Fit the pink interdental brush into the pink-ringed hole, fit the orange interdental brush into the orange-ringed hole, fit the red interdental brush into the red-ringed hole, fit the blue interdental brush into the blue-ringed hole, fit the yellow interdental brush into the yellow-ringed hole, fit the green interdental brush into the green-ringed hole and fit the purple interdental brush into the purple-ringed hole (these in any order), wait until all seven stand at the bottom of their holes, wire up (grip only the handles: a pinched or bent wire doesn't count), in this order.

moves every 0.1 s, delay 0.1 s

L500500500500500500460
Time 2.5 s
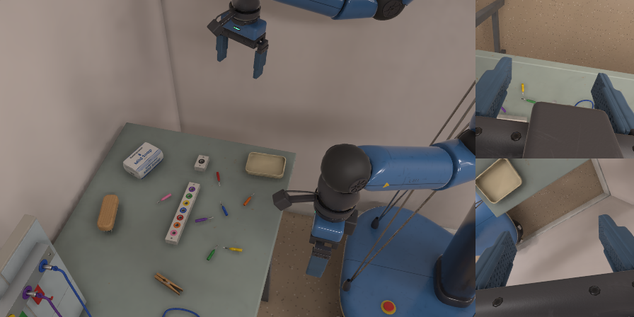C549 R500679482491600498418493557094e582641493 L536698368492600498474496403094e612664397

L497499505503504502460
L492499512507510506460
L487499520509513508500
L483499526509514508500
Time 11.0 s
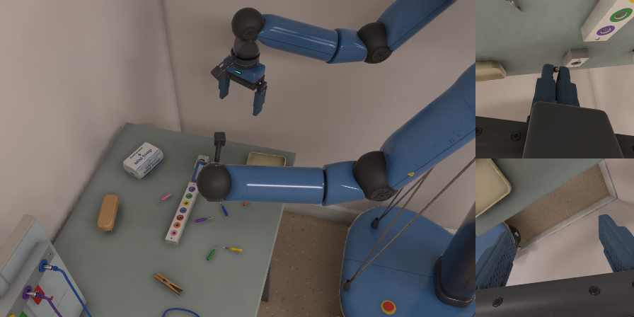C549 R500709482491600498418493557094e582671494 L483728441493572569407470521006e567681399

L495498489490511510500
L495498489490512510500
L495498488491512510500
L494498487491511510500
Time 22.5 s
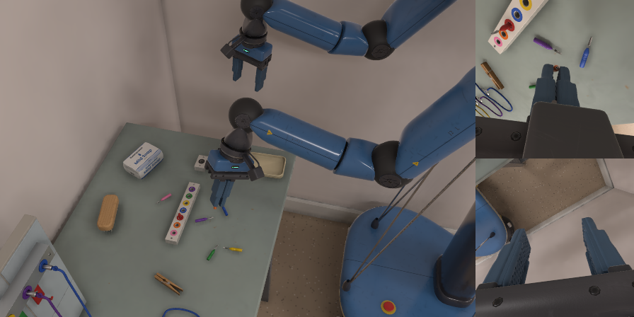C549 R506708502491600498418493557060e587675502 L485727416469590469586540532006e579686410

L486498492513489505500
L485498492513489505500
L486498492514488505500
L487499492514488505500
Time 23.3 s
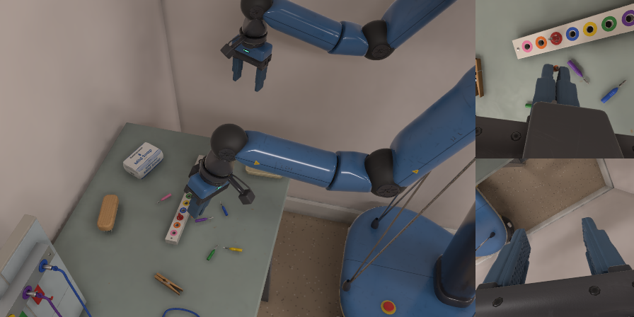C549 R506708502491600498418493557060e587675502 L473726409462592495560529574006e573685403

L490500495514489505500
L490501495513489505500
L491503496513488505500
L491505497514488505500
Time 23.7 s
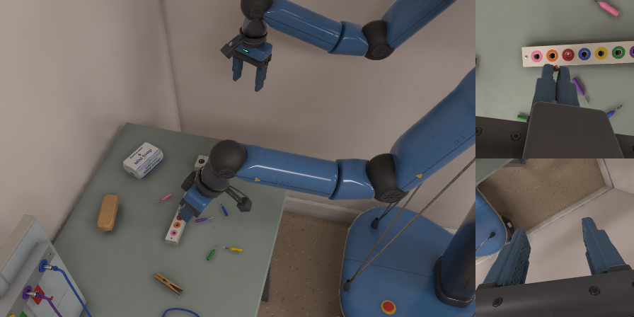C549 R506708502491600498418493557060e587675502 L468726407454589506544516589006e573685400

L491507499513489505500
L493508501512489505500
L496506501508493503500
hold
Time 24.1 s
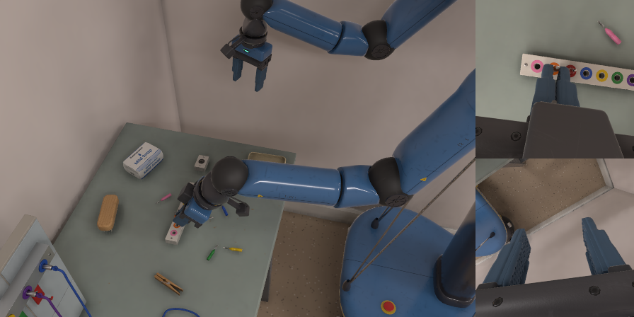C549 R506708502491600498418493557060e587675502 L464730407447583515527501596006e575686398

hold
hold
hold
L500503500
L500506500
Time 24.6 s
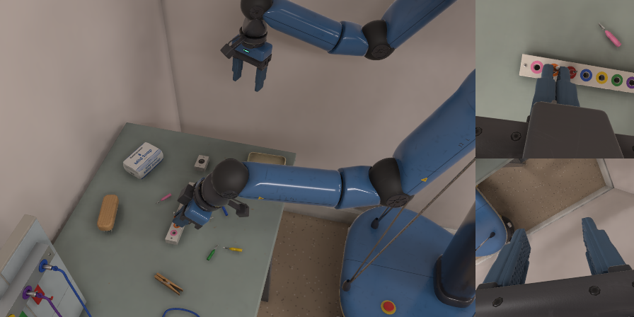C549 R506708502491600498418493557060e587675502 L464730407446583515527500596006e575686398

L501507500
L501507500
L500506500
L500505500
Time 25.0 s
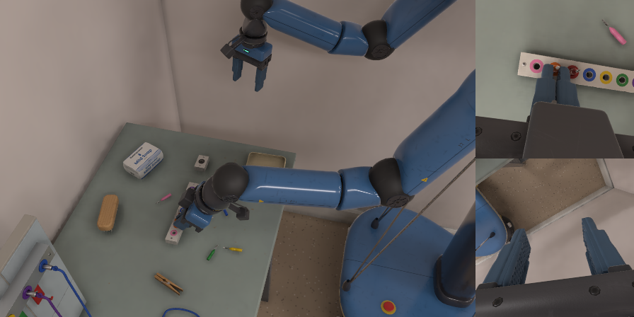C549 R506708502491600498418493557060e587675502 L464733407446583515527500596006e576686398

L500503500
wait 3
L500500500500500500515
L500500500500500500507
hold
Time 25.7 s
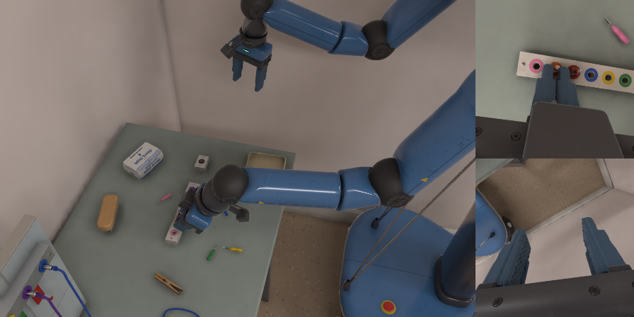C549 R506708502491600498418493557060e587675502 L464734407446583515527500596006e575686398

hold
hold
hold
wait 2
L507494499494506500500
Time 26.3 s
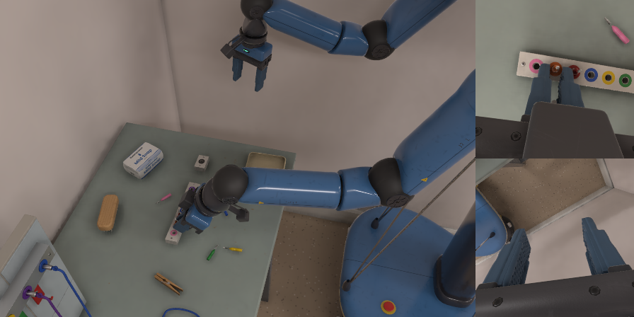C549 R506708502491600498418493557060e587675502 L464734407446583515527500596013e575686398

L512488497488511500505
L512489498486513500500
L510493499486513500500
L507495500487513500500
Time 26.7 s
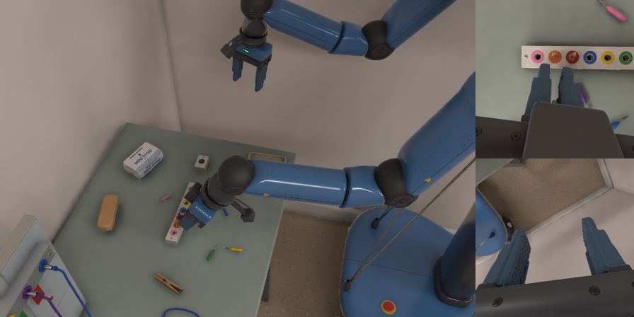C549 R506708502491600498418493557060e587675502 L468730406448585509542516589013e578687398

L505496500487513500500
L504498501486513500500
L504498502486513500500
L504498502486513500500
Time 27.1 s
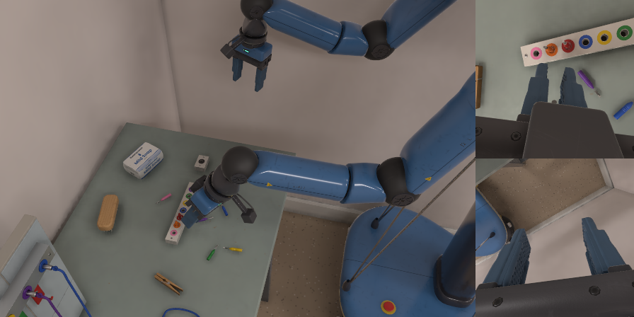C549 R506708502491600498418493557060e587675502 L471729406449586502559533574018e580688400

L504499502486513501500
L503499502487513501500
L503499502487513500500
L503499503486512500500
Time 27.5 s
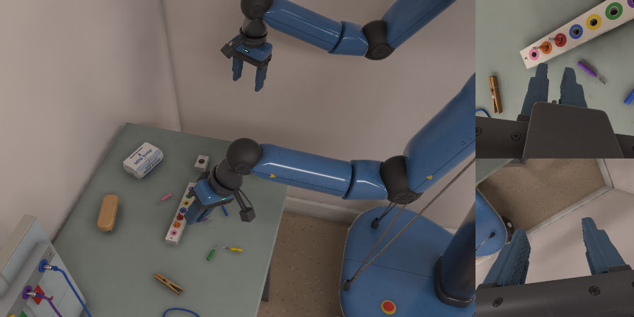C549 R506708502491600498418493557060e587675502 L472728407448585494571547552018e581688401

L504499503486512500500
L504499503486513500500
L504499502486513500500
L503499503487513500500
